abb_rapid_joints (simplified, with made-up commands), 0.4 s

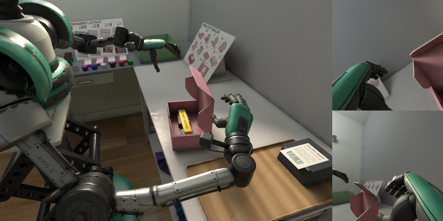R joints 29 31 -6 74 127 -68 -50, 555 -189 999, 3 93 -37, 63 27 73, 50, tips 15 14 124, 21 79 125, 4 79 125, -12 80 122, -28 82 110. L joints 37 58 -40 139 12 -74 63, 491 164 1022, 47 -2 -88, -88 2 -47, 96, tips 16 7 124, 21 -104 125, 4 -105 125, -13 -105 122, -29 -104 102. Torso joints 271. Base. Camera 274 -613 1346, 20 78 -59, 96 -27 -3
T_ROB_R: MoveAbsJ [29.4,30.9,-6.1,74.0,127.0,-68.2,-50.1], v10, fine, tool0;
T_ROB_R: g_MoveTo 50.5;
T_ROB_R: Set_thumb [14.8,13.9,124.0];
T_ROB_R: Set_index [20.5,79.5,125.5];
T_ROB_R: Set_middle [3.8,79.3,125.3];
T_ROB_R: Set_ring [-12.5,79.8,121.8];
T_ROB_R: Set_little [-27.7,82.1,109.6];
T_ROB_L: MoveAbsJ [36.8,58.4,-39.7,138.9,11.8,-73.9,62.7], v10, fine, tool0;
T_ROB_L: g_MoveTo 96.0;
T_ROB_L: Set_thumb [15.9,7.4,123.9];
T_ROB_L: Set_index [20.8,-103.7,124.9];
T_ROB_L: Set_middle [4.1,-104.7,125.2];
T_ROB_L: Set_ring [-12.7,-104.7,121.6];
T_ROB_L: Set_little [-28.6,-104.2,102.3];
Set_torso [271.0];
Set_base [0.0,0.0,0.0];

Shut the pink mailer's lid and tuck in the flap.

T_ROB_R: MoveAbsJ [26.3,31.1,-4.7,77.7,126.9,-65.3,-49.6], v40, fine, tool0;
T_ROB_R: g_MoveTo 50.2;
T_ROB_R: Set_thumb [14.9,14.3,124.1];
T_ROB_R: Set_index [20.5,79.7,125.5];
T_ROB_R: Set_middle [3.9,78.8,125.2];
T_ROB_R: Set_ring [-12.5,79.9,121.9];
T_ROB_L: MoveAbsJ [34.6,67.4,-35.4,131.7,30.1,-46.4,54.9], v100, fine, tool0;
T_ROB_L: g_MoveTo 59.2;
T_ROB_L: Set_thumb [15.2,-10.8,124.6];
T_ROB_L: Set_index [20.7,-83.7,125.5];
T_ROB_L: Set_middle [4.1,-84.1,125.2];
T_ROB_L: Set_ring [-12.6,-84.4,121.5];
T_ROB_L: Set_little [-27.6,-87.2,108.9];
Set_base [0.1,0.0,0.0];
